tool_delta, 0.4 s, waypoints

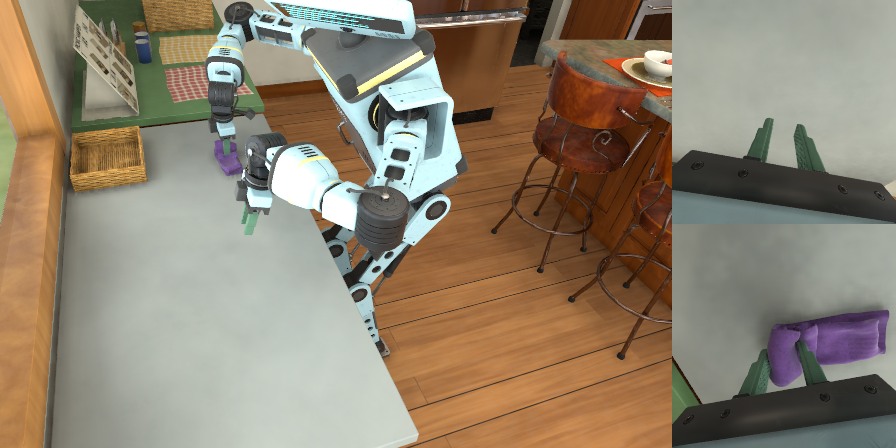R -311 910 1415, -6 98 17, 38 18 -91, 38. L -167 801 911, -25 97 -9, 30 -1 -95, 30. Base. Camera 1741, 4 65 76, 100 -5 0

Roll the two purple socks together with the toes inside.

R500506494529500499496 L500500500501501500500 B500500500
